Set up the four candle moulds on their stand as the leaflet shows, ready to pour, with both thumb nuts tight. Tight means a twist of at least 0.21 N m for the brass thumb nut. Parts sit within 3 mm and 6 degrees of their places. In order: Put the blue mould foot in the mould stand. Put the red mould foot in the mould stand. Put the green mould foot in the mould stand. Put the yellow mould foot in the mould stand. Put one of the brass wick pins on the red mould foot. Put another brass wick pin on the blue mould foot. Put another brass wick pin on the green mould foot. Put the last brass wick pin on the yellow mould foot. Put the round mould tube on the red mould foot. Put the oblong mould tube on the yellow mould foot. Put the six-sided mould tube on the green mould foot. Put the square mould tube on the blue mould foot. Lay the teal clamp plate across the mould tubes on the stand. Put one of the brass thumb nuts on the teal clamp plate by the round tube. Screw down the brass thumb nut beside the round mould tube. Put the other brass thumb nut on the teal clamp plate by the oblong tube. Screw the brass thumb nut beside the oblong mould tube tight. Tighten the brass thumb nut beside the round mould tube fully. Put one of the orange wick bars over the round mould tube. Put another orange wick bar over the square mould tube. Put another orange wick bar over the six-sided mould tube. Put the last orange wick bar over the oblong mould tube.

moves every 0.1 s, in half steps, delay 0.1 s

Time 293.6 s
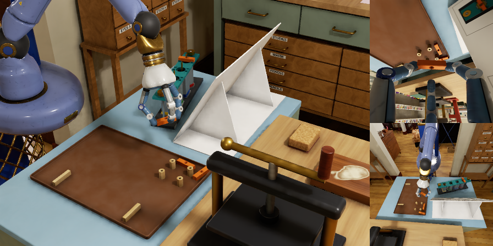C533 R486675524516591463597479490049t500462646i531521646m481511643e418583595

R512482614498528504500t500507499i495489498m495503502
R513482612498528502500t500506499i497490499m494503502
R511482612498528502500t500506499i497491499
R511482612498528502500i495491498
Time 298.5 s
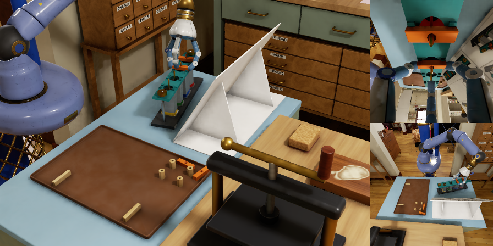C533 R492681605485588455569476431052t500462646i532521647m477513644e422610635

Rt500508498i493489497
R498502502t500506499i494493498
Rt500502500i498497500
Rt500499500i501500500m499500500
R500502500t500498500m499501500
Rt500497500i502499500m498501500
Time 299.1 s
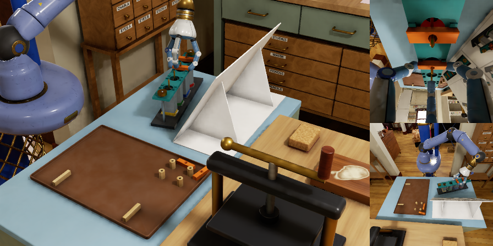C533 R492681605485588455569476431053t500462647i532523647m477513644e422610635

Rt500497500i502500500m497502500
Rt500494500i506502500m493504501
Rt500493500i507502500m487507502
Rt500496500i504501500m488507502
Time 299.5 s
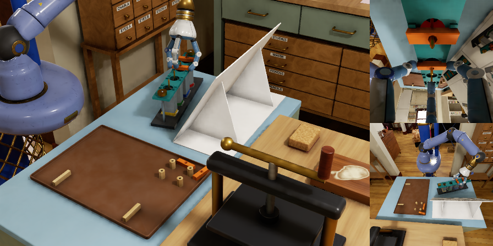C533 R492681605485588455569476431061t500458647i535523647m473515644e422611635

Rt500499500
R500496500i500499500m496503501
R500480498
R499460490502496500500
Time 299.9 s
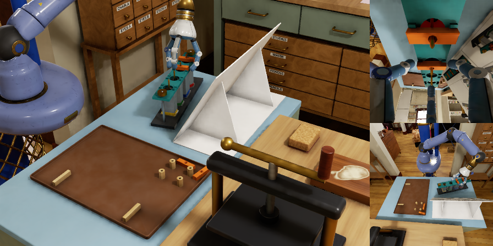C533 R492681605485588455569476431075t500454647i540523647m461522646e422610635

R496444463506490503500m499500500
R493440435512482505500t500503500i498498500m502498500
R491466409516474506500t500505500i496497500m504497500
R491498394518470504500t500505500i496497500
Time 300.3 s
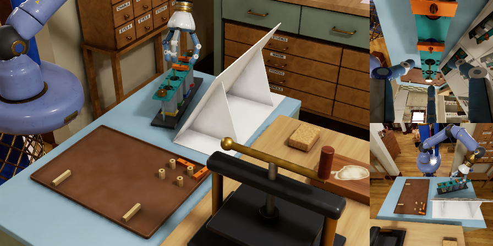C533 R492671598486589458574481436075t500454647i539523647m461522647e420602630

R491518389518468504500t500505500i495498500m505498500e498458445
R489520388518466502500t500505500i495498500m505498500e502464442
R489522388518466502500t500505500i495498500m505498500
R489522388518466500500t500505500i495497500m505497500
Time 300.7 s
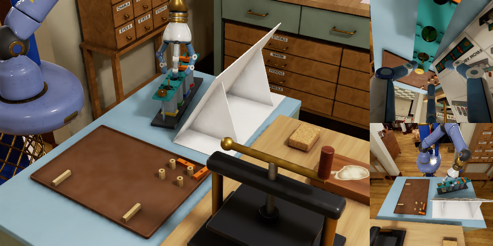C533 R490674572494595469589491455061t500462647i533519647m467519647e420591615

R491522389516466500500t500505500i495497500m505497500
R489522388514464497500t500505500i495497500m505497500
R489522388514464497500t500505500i495497500m505497500
R491522389515466495500t500505500i495497500m505497500
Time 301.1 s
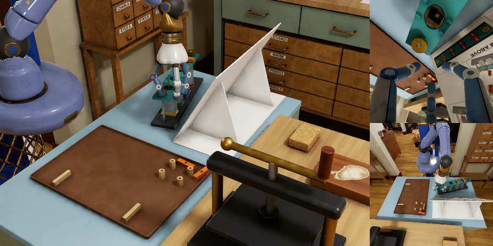C533 R488678552499598478597495476049t500467647i528517647m472516647e421588601

R495522391515466495500t500505500i495497500m505497500e515506413
R499520395513464495500t500505500i495497500m505497500
R508516404513464493500t500505500i495497500m505497500
R519514413513464491500t500505500i495497500m505497500
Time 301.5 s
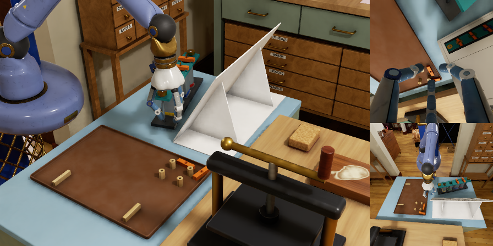C533 R487683529506599489600494501036t500474647i522513647m478513647e425589582

R532510425511464491500t500505500i495497500m505497500
R543506434511464489500t500505500i495497500m505497500
R556504445511464489500t500505500i495497500m505497500
R563504452509464487500t500505500i495497500m505497500
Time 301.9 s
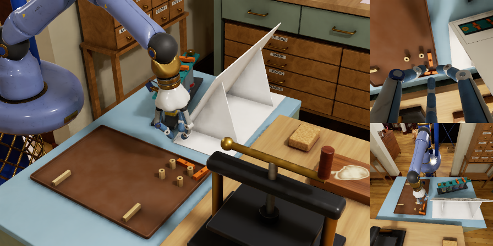C533 R495685511514599502595486529021t500481647i516509647m484509647e429601559

R565518456507466487500t500505500i495497500m505497500
R558534462507470487500t500505500i495497500m505497500
R538558478505482490500t500505500
R517570494t500502499i496498498m504498498
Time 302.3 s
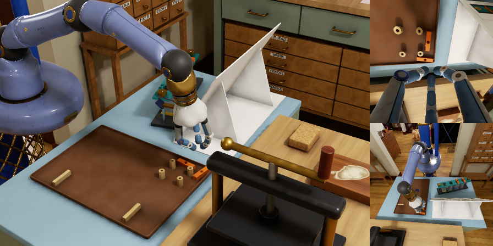C533 R506689503519598511585478547010t500486647i511507647m489506647e432616547

R506560501500498498500t500506497i492495495m508495495
R502542502t500502500i500499500m501500500
R500520502m498501501
hold
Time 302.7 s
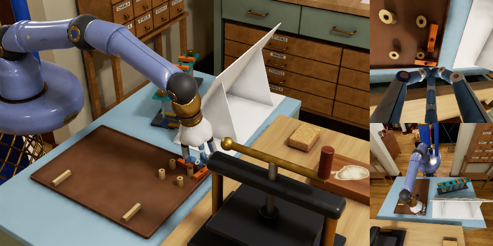C533 R508702502521597513583476550001t500490646i508504646m493504646e434624544

hold
hold
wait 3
R500502500
R502506500
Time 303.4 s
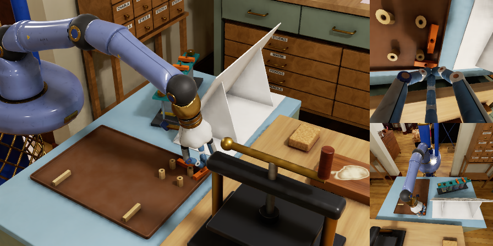C533 R508702502521597513583476550003t500491646i508504647m491505646e434624545

R502510500
R500510502
R500510502
R500508500498502498500
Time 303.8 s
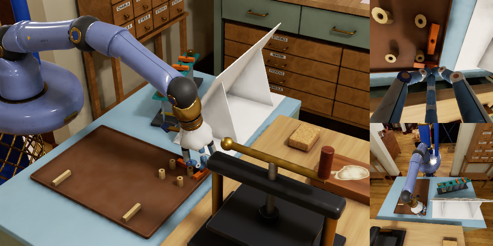C533 R509704502521597513583476550003t500491646i508504647m491505646e434625544

R500510498
R500510500500500500500
R500512500
R500510500
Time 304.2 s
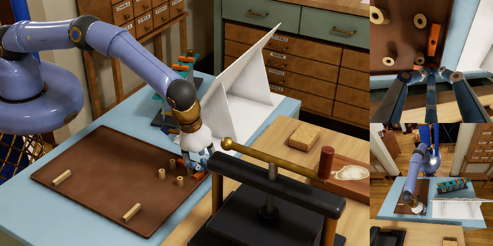C533 R509706502521597512583475549003t500491646i508504647m491505646e434625545

R500498500t500498501
hold
Rt500497502
Rt500498501
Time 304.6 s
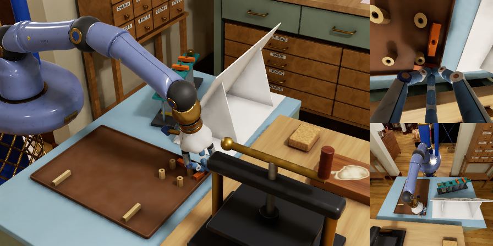C533 R509706502521597512583476549003t500491646i509504647m491505646e434625544

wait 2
R500502502
R498504500
R489504489t500498501
R477504473
R470502461t500496502
